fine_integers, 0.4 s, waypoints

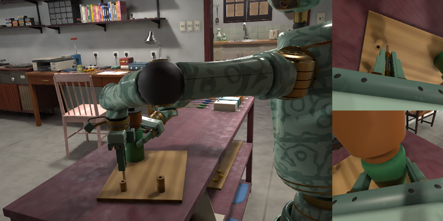R 618 195 85, 19 92 -34, 98 -20 0, 69. L 527 361 83, 0 0 -100, 50 -86 0, 12. Base. Camera -24 963 476, 52 -81 -27, -85 -52 -5
61842,19493,8465,-16355,-13248,-11448,6854,52722,36127,8328,30332,8170,-9,1230,0,0,0

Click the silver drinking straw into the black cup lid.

61894,19481,8364,-16383,-13167,-11433,6400,53775,34537,16345,30432,8093,144,823,-8,-3,0
